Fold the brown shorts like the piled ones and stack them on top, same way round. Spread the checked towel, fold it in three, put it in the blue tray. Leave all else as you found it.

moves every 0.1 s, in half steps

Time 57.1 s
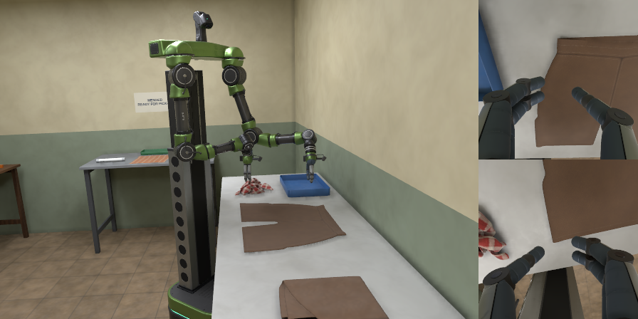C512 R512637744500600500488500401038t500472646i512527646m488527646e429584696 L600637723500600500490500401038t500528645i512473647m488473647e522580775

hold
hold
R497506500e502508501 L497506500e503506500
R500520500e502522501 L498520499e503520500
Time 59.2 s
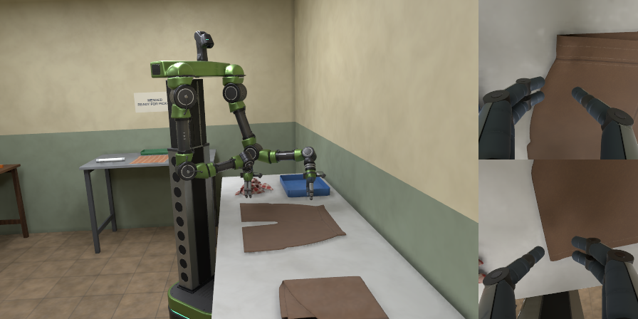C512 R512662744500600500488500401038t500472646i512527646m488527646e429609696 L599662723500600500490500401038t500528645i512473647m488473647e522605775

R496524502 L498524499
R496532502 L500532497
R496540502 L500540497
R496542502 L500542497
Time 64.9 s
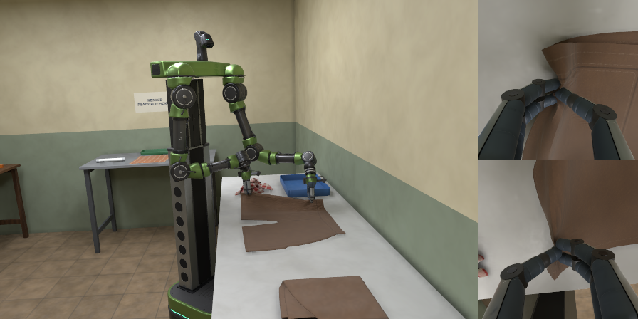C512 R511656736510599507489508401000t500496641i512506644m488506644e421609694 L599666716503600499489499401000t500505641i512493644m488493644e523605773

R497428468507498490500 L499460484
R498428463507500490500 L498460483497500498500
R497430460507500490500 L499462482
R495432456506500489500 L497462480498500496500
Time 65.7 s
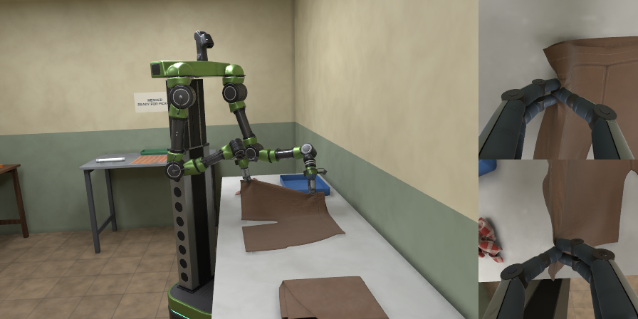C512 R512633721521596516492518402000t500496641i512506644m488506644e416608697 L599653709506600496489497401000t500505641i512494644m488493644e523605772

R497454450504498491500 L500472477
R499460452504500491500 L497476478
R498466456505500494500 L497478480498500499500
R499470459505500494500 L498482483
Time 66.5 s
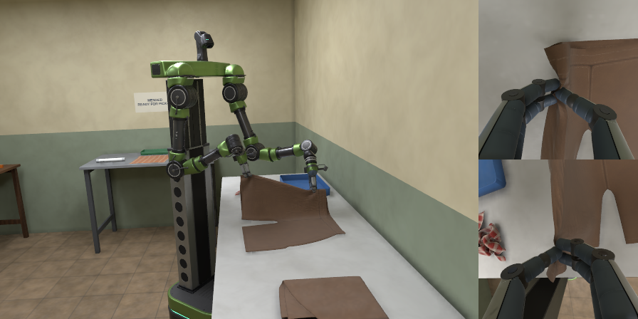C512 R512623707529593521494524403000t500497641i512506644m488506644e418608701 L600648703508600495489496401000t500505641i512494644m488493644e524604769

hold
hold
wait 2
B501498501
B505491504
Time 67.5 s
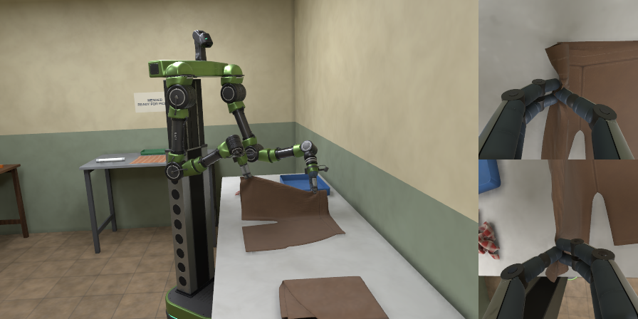C512 R512623697528594522498523403000t500497641i512506644m488506644e418608687 L599648695509599495493496400000t500505641i512494644m488493644e522604758

B527448522
B530444523
B531442524
B531442525
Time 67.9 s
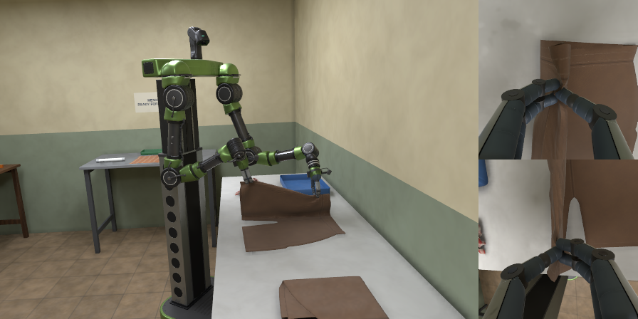C512 R512623674526594524504523403000t500497641i512506644m488506644e420608658 L599648679509600496500496400000t500505641i512494644m488493644e518604737

B531443524
B529446522
B525452520
B521459518
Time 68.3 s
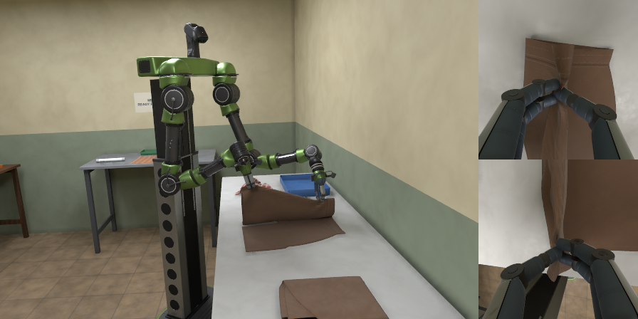C512 R514623651525593526511524404000t500497641i512506644m488507644e423608630 L601648662509600497506497400000t500505641i512494644m488493644e515604715

B517467514
B513476510
B507486506
hold
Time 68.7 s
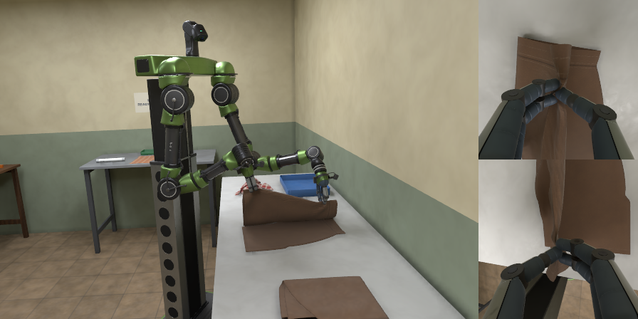C512 R515623641524593527514524404000t500497641i512506644m488507644e425608617 L602648655510600497510497401000t500505641i512494644m488493644e514604705

hold
hold
L499498502
hold
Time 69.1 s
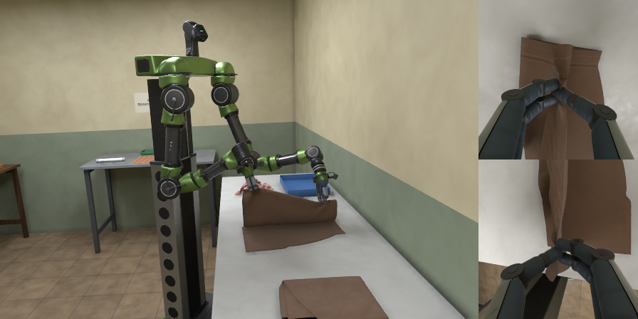C512 R515623643524594526514523404000t500497641i512506644m488507644e425608617 L602648656510599497510496401000t500505641i512494644m488493644e514604705

hold
hold
hold
hold
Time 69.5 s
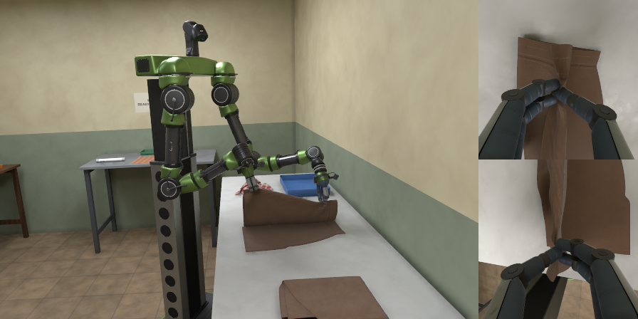C512 R515623642524593526514524404000t500497641i512506644m488507644e425608617 L602648655509600497510496401000t500505641i512494644m488493644e515604705

hold
hold
hold
hold
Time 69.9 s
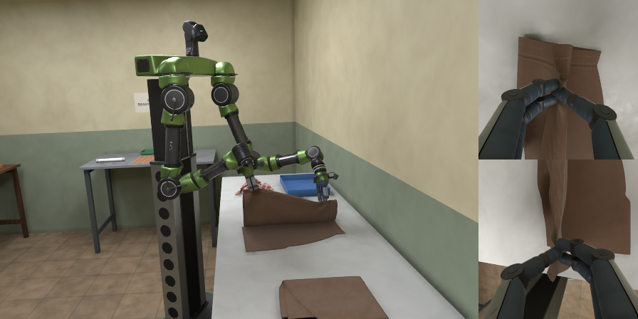C512 R515623642524594526514523404000t500497641i512506644m488507644e425608617 L602648656509600497510496401000t500505641i512494644m488493644e515604705

hold
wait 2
R499502494 L498500499
R500508487 L499504494503500500500
R499514479497500500500 L498506489504498501500
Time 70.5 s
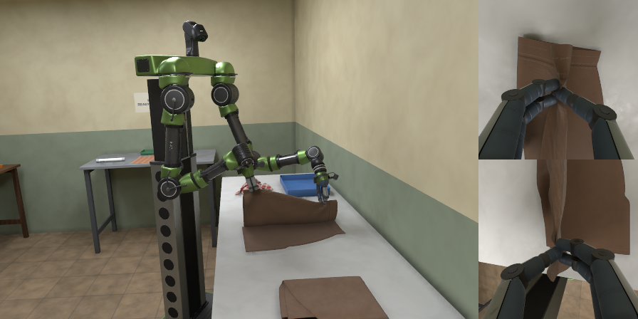C512 R515624641524594526514524404000t500497641i512506644m488507644e425608617 L602648655509600498510497401000t500505641i512494644m488493644e515604705

R498518473 L498508486506498502500
R498522466 L499512484507498500500
R498526463497500500500 L499514482509498502500
R500530460 L499516482509498502500
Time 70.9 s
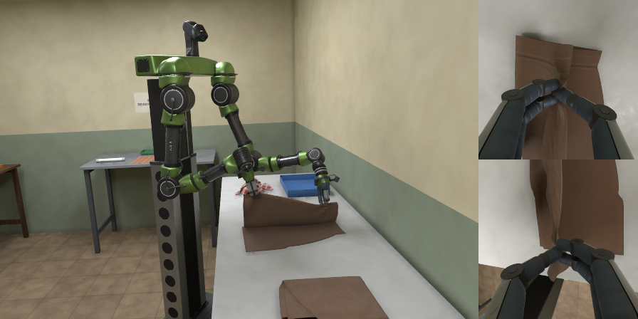C512 R515627636523594525514522404000t500497641i512506644m488507644e425608618 L602650653508600502511501401000t500505641i512494644m488493644e516603703

R500534457496502502500 L500516480509496502500
R501540456496502502500 L499520479512496501500
R499544454494502501500 L499522479512496501500
R498548456494500501500 L499524479512498501500
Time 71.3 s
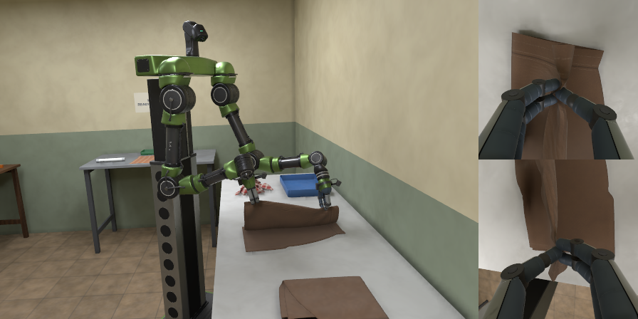C512 R516633629523595523513521403000t500497641i512506644m488507644e425608620 L602653650507599508513507401000t500505641i512494644m488493644e518602700

R500552457m500483492 L499524479512498501500
R501556458494500501500 L499526479513496502500
R500558460 L499528479512496504500
R501560463494502501500 L500528480512496504500
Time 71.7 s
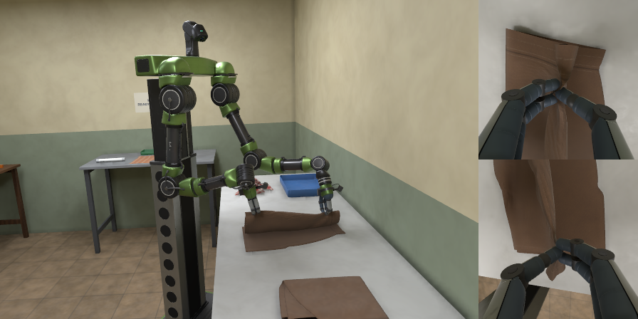C512 R516643621522595521513518403000t500497641i512505644m488506644e426608621 L602658646505599516515515402000t500505641i512494644m488493644e521599696

R499560464494502501500 L499530482512496501500
R500560470 L500528483512496501500
R499560472494500501500 L499528484512496501500m500516492
R500560477 L501526486510498503500
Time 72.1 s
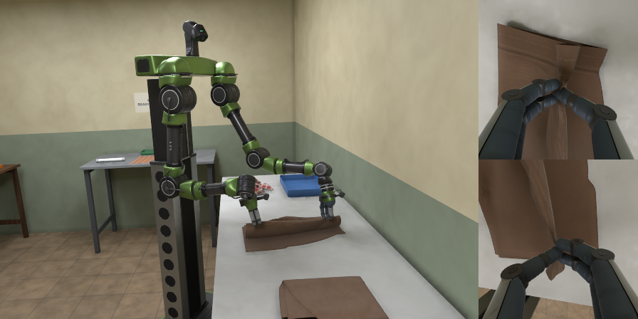C512 R517655614522596518512516402000t500497641i512505644m488506644e427608621 L602664642503597524517523404000t500505641i512494644m488493644e525597692

R500558480496500502500 L498528489510498503500
R500554483496500502500 L500526490509498502500
R500550487 L499524492509496502500
R500544490496502499500 L499520492507498500500
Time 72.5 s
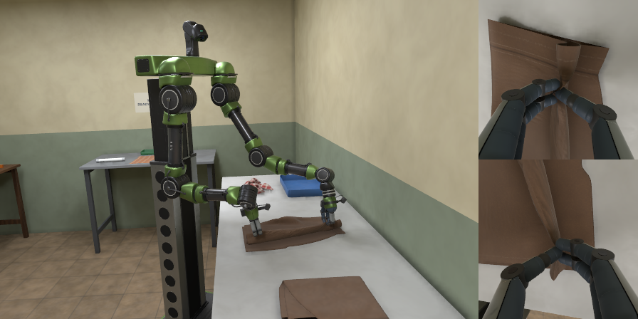C512 R517666611520597516512514402000t500497641i512505644m488506644e429609621 L603669640501595530518529406000t500505641i512494644m488493644e528593688

R499538494497502500500 L498518496507498500500
R498532496 L498514496507498500500
R498526496497500500500 L497510498t500483490i500515492m500515493
R498514496t500512494i500489495m500488495 L498504496t500488494i500511495m500510496
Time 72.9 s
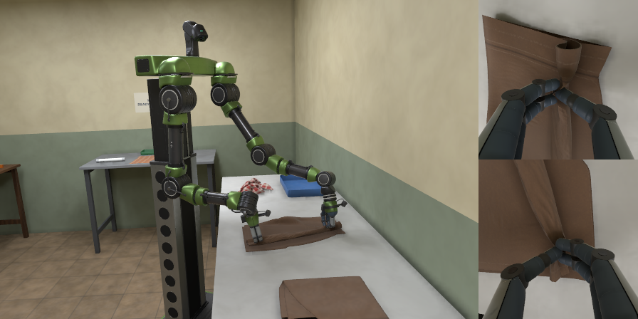C512 R517672610520597515511513401000t500497641i512505644m488506644e430609620 L603672640500594534519533408000t500505641i512494644m488494644e531591685

R499504494t500499501i500501500m500499500 L498502496t500491496i500508497m500508497
Rt500490504i500508502m500507502 L498498496t500495498i500505498m500504498
R498498496t500487504i500510502m500509502 L498496496t500505502i500497501m500497501
R498498496t500484504i500512502m500512502 L498496496t500512503i500490502m500490502
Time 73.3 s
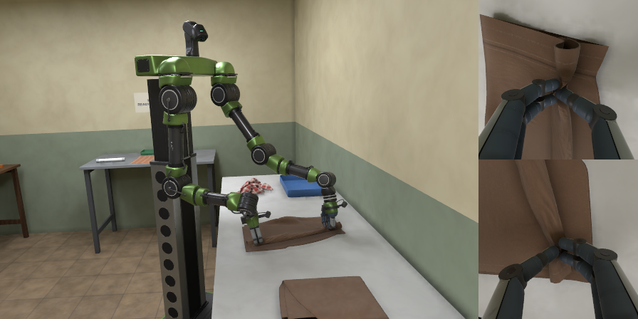C512 R517673609521597514512512401000t500492643i512509645m488509646e430609620 L603673639500594534519534408000t500505642i512493645m488493644e531590684

R499498494t500492502i500506502m500506501 L498496496t500512504i500491502m500491502
R501498496t500494500i500506500m500506500 L498496496t500513502i500488501m500488501
R501496496i500503500 L499496494t500506501i500495500m500495501
R498496496t500495500i500505500m500506500 Lt500507500i500493500m500493500
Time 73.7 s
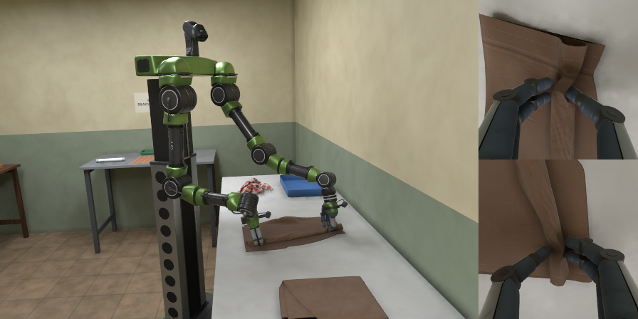C512 R517672608521597514511512401021t500480646i512518647m488518647e431609620 L602672638500594534519534408018t500519645i512483647m488483646e531590683

R498496496t500497500m500504500 L498496496t500504500i500496500m500496500
R498498496t500494500i500506500m500506500 L498496496t500507500i500493500m500493500
R498498496 L498496496
R500498497
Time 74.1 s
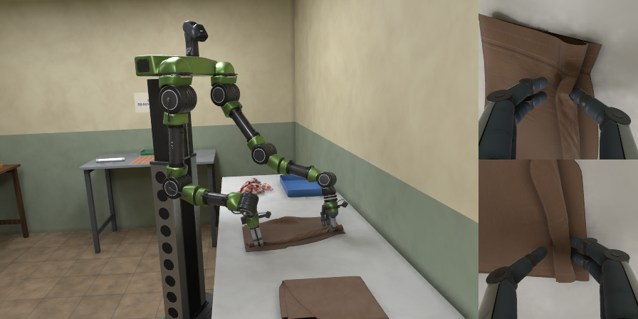C512 R517672607521597514512512401033t500474646i512524647m488524647e431609620 L602672637500594534519534408033t500526646i512476646m488476646e532590683

hold
hold
hold
R499500502493502502500 L499498502490502500500
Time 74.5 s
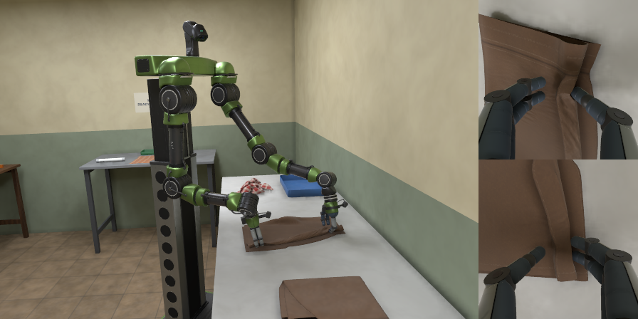C512 R517672606521597514511512401036t500473645i512526647m488526647e431609620 L602672636500594534519533408036t500527646i512474646m488474647e532589683

R499500502485504504500 L499500502482502501500
R498500503479506504500 L498502503474504501500
R498502503478508506500 L496504502472504501500
R497504500478508506500 L494506501470504500500
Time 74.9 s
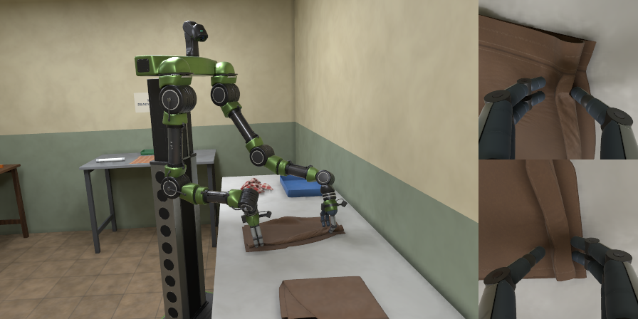C512 R517672606518598502507500400036t500473645i512526647m488526647e429609620 L602672636500598519517519403036t500527646i512474646m488474647e529593687

R498504499478508506500 L496506499470504500500
R498502496479506504500 L496504499472504501500
R498502496479506504500 L497502498473504499500
R498500493483504502500 L495500494476504499500
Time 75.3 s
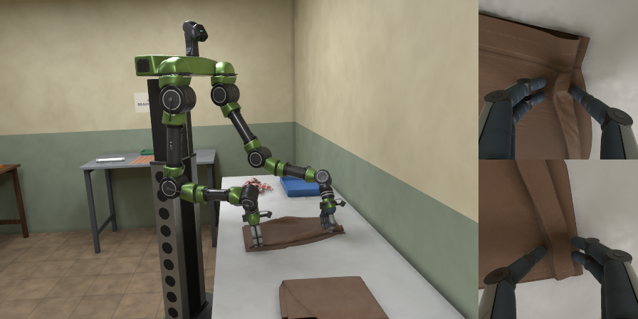C512 R517673605514598488504487401036t500473645i512526647m488526647e427608620 L602674635500600502514502401036t500527646i512474646m488474647e526596693

R498498489484504501500 L496500489478504499500
R498498483487502500500 L498496483480504500500
R499498479490502500500 L496498479483502500500
R498498473490500500500 L497496475483502500500
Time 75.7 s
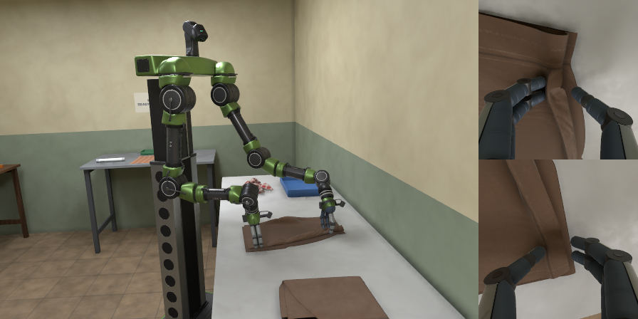C512 R517673602514597481502480402036t500473645i512526647m488526647e427608620 L601673632500600490512490401036t500527646i512474646m488474647e526597694

R499498469490500500500 L496496472483502500500
R499498469490502500500 L497494470483504500500
R500496470490502500500 L496496472483502500500
R499496472 L496496472486502499500
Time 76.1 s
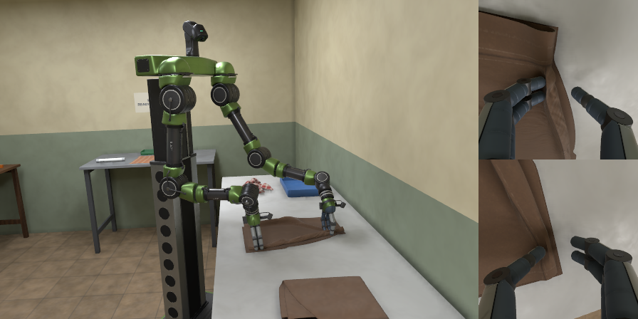C512 R517673596514596475502475403036t500473645i512526647m488526647e427608620 L601673626501598480511480403036t500527646i512474646m488474647e526597694

R499498472493500500500 L496496472488500499500
R499498472 L498496473490500500500
R498498473496500499500 L498498473492500501500
R499498474496502499500 L499496474492500501500
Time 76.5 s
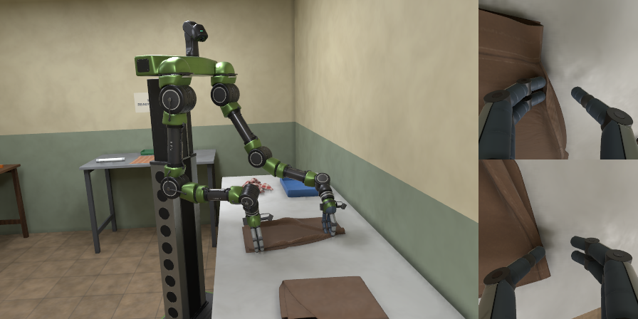C512 R517672591514595472502472404036t500473645i512526647m488526647e428609620 L601672621500597475511475404036t500527646i512474646m488474647e527596693

R499498474496502499500 L497496475492500501500
R498498476494502501500 L495496476491500498500
R497496478 L496494479491500498500
R499486479500500497500 L493482480496500499500
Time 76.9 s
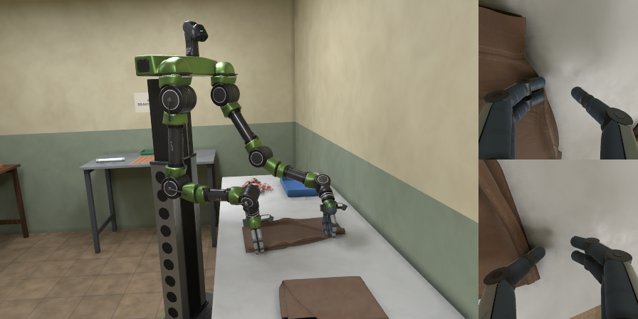C512 R517672587514594470501470405036t500473645i512526647m488526647e430609620 L601672617501595470511470405036t500527646i512474646m488474647e528595692

R499470479502498494500 L490468480500500500500
R497452480503498492500 L484452478504500501500
R496442482505498494500 L480442480506500499500
R495444486505500494500 L481444485506500499500
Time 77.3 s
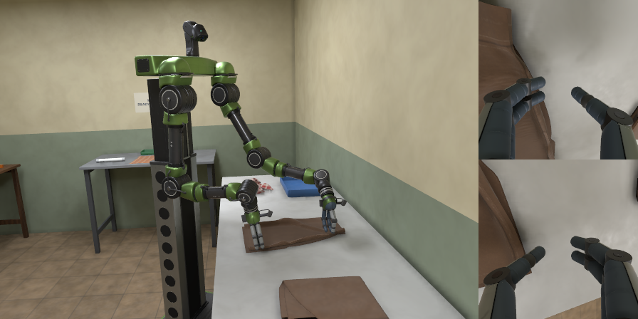C512 R517664583518594473500472404036t500473645i512526647m488526647e430609621 L598664613501596472511472405036t500527646i512474646m488474647e525596691

R497456490505500494500 L484454491506500499500
R499472494504500495500 L492472494
hold
R500496500
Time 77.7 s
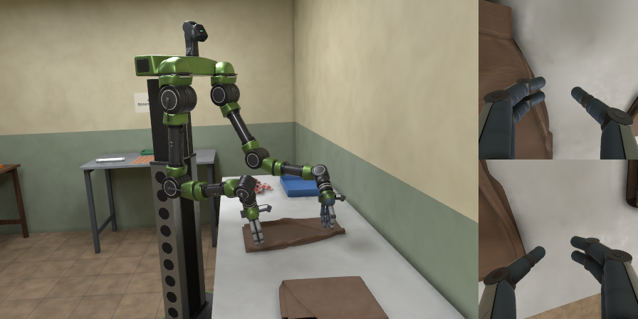C512 R517659582520595475500474403036t500473645i512526647m488526647e430609621 L597659612501597474510474404036t500527646i512474646m488474647e523597691

L499498502
hold
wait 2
R499496502 L499496502
R499484502e500486500 L499484502e504484498
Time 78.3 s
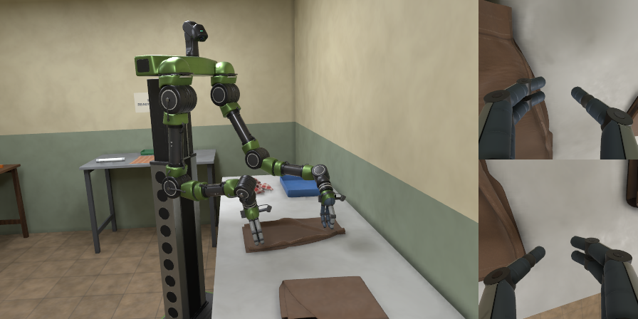C512 R517659582520595475500474403036t500473645i512526647m488526647e430609621 L597659612501597474511474404036t500527646i512474646m488474647e523597691

R499468502e500468500 L499468502e504466498
R499450502e500452500 L499450502e504450498
R499440502e501448498 L497438500e503446500
R497434500e501448498 L497434500e501446498
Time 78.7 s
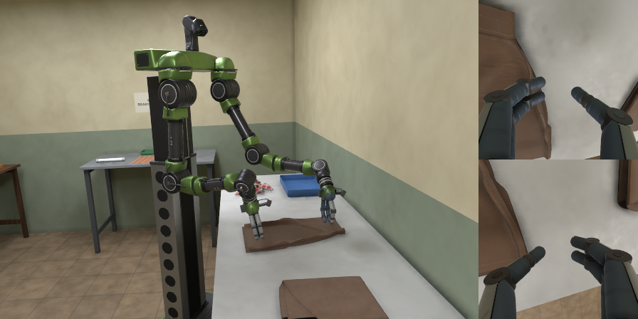C512 R517652582520595474500474403036t500473645i512526647m488526647e430602621 L597652612501597474511474404036t500527646i512474646m488474647e523590691

R499440502e501448498 L497440500e503446500
R499444502e501448498 L499444502e504446498
R499448502e501448498 L499446502e504446498
R499448502e501448498 L499446502e504446498
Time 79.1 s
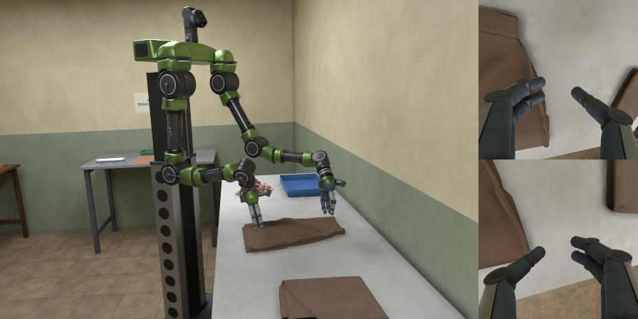C512 R517642582520595475500474403036t500473645i512526647m488526647e430593621 L597642612501597474511474404036t500527646i512474646m488474647e523581691

R497448500e500448500 L499448502e504446498
R497450500e500448500 L498450503e504446498
R497456500e500448500 L498456503e504446498
R499470502e500458500 L499468502e505456496
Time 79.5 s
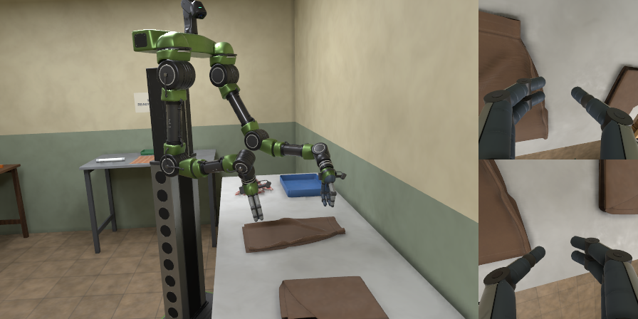C512 R517634582520595475500474403036t500473645i512526647m488526647e430583621 L597634612501597474510474404036t500527646i512474646m488474647e523572691

hold
hold
hold
hold
hold
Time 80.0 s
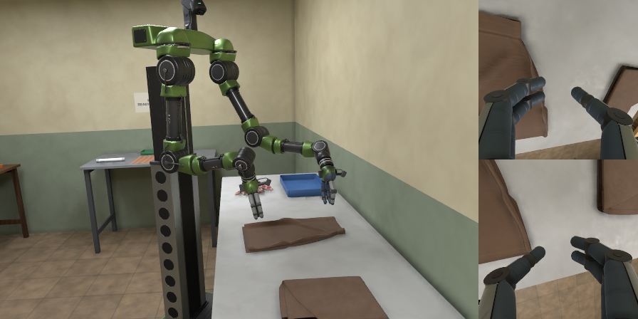C512 R517631582520595474500474403036t500473645i512526647m488526647e430580621 L597631612501597474511474404036t500527646i512474646m488474647e524569691

L496498502
B500498503
B501493513
B504485527
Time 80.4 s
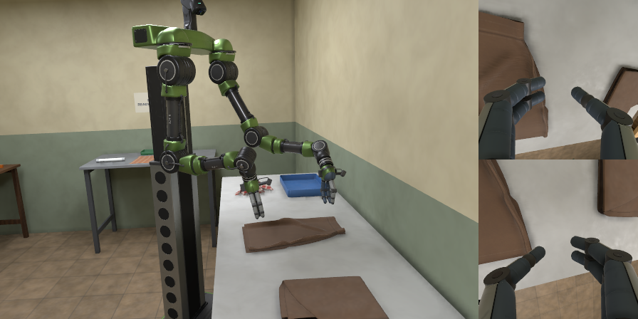C512 R519631583521594475502474404036t500473645i512526647m488526647e430580620 L598631614502597474513474404036t500527646i512474646m488474647e523569691

B506477542
B507470554
B509466564
B510463569
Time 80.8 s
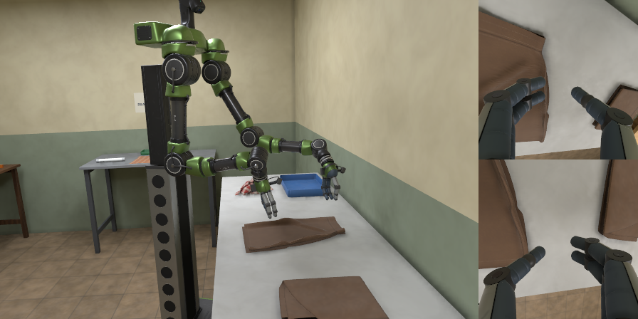C512 R531631582525595479519474405036t500473645i512526647m488526647e437580606 L604631627506597475529474408036t500527646i512474646m488474647e518569691

B510461572
B510462571
B510465566
B508469557
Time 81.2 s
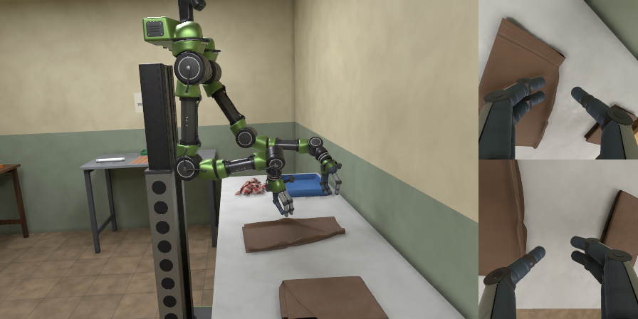C512 R545631585528595484536474410036t500473645i512526647m488526647e450580590 L608631642510597476545474415036t500527646i512474646m488474647e511569689

B506475546
B504483533
B502491518
hold
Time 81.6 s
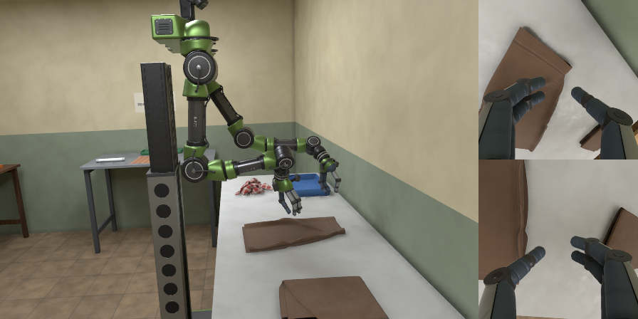C512 R552631588530595487545474414036t500473645i512526647m488526647e457580582 L609631652513597478554474420036t500527646i512474646m488474647e507569688

hold
hold
hold
hold
